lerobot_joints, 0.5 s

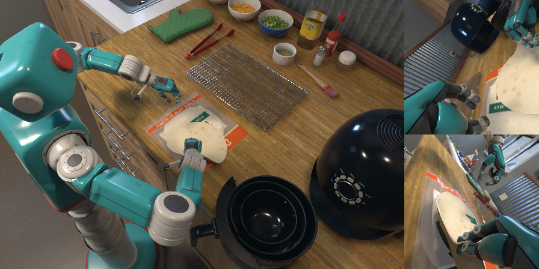R joints 99 76 -126 117 99 -8 -25, 327 -159 52, 21 23 -95, 63 71 31, 0, tips 10 25 84, 18 31 82, 6 32 85, -6 28 38, -14 28 34. L joints 74 38 -77 106 55 -42 24, 390 -8 114, 21 -24 -95, -60 73 -32, 17, tips 10 -17 82, 16 -44 82, 4 -44 83, -7 -27 43, -14 -26 39. Torso joints 425. Camera -5 -561 855, 41 43 -81, 73 -68 1
{"right_j1.pos": 99.1, "right_j2.pos": 76.4, "right_j3.pos": -126.0, "right_j4.pos": 117.3, "right_j5.pos": 98.8, "right_j6.pos": -8.3, "right_j7.pos": -25.1, "right_grip.pos": 0, "right_thumb_x.pos": 10.2, "right_thumb_y.pos": 25.0, "right_thumb_z.pos": 83.6, "right_index_x.pos": 17.5, "right_index_y.pos": 31.4, "right_index_z.pos": 82.4, "right_middle_x.pos": 5.6, "right_middle_y.pos": 32.4, "right_middle_z.pos": 84.9, "right_ring_x.pos": -6.3, "right_ring_y.pos": 27.6, "right_ring_z.pos": 37.7, "right_little_x.pos": -14.4, "right_little_y.pos": 27.5, "right_little_z.pos": 34.2, "left_j1.pos": 73.8, "left_j2.pos": 37.7, "left_j3.pos": -76.8, "left_j4.pos": 106.5, "left_j5.pos": 55.1, "left_j6.pos": -42.3, "left_j7.pos": 23.8, "left_grip.pos": 27, "left_thumb_x.pos": 9.9, "left_thumb_y.pos": -17.3, "left_thumb_z.pos": 81.8, "left_index_x.pos": 16.0, "left_index_y.pos": -44.4, "left_index_z.pos": 82.5, "left_middle_x.pos": 3.9, "left_middle_y.pos": -43.7, "left_middle_z.pos": 82.7, "left_ring_x.pos": -6.9, "left_ring_y.pos": -26.6, "left_ring_z.pos": 43.4, "left_little_x.pos": -14.0, "left_little_y.pos": -26.5, "left_little_z.pos": 38.6, "t1.pos": 424.6}

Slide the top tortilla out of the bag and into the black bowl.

{"right_j1.pos": 89.0, "right_j2.pos": 80.8, "right_j3.pos": -106.3, "right_j4.pos": 127.5, "right_j5.pos": 35.9, "right_j6.pos": -23.1, "right_j7.pos": 46.8, "right_grip.pos": 0, "right_thumb_x.pos": 10.9, "right_thumb_y.pos": 40.3, "right_thumb_z.pos": 78.7, "right_index_x.pos": 13.9, "right_index_y.pos": 24.6, "right_index_z.pos": 79.4, "right_middle_x.pos": 2.9, "right_middle_y.pos": 23.5, "right_middle_z.pos": 80.0, "right_ring_x.pos": -6.3, "right_ring_y.pos": 27.7, "right_ring_z.pos": 37.6, "right_little_x.pos": -13.9, "right_little_y.pos": 26.8, "right_little_z.pos": 35.0, "left_j1.pos": 68.7, "left_j2.pos": 63.4, "left_j3.pos": -75.4, "left_j4.pos": 115.4, "left_j5.pos": 67.9, "left_j6.pos": -22.5, "left_j7.pos": 9.3, "left_grip.pos": 26, "left_thumb_x.pos": 10.0, "left_thumb_y.pos": -16.9, "left_thumb_z.pos": 81.9, "left_index_x.pos": 16.0, "left_index_y.pos": -44.2, "left_index_z.pos": 82.5, "left_middle_x.pos": 4.8, "left_middle_y.pos": -44.6, "left_middle_z.pos": 82.4, "left_ring_x.pos": -7.0, "left_ring_y.pos": -26.6, "left_ring_z.pos": 43.3, "left_little_x.pos": -14.2, "left_little_y.pos": -26.5, "left_little_z.pos": 38.4, "t1.pos": 424.8}
